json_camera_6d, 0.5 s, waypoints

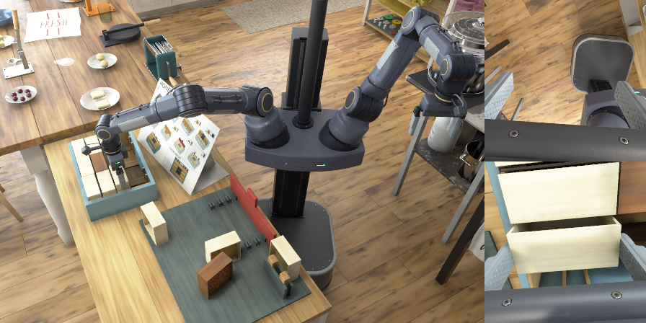R -454 45 1646, -2 71 70, -42 -64 64, 107. L 569 -90 1340, -2 72 70, -100 -4 1, 110. Base. Camera 1314, 2 -72 -70
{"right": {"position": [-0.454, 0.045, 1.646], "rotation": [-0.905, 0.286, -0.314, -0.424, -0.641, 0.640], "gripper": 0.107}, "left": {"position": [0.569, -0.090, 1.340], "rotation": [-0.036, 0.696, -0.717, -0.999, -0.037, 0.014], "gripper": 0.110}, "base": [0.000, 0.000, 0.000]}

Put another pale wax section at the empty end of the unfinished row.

{"right": {"position": [-0.455, 0.058, 1.658], "rotation": [-0.905, 0.283, -0.317, -0.424, -0.636, 0.645], "gripper": 0.109}, "left": {"position": [0.569, -0.090, 1.340], "rotation": [-0.036, 0.696, -0.718, -0.999, -0.037, 0.014], "gripper": 0.110}, "base": [0.000, 0.000, 0.000]}
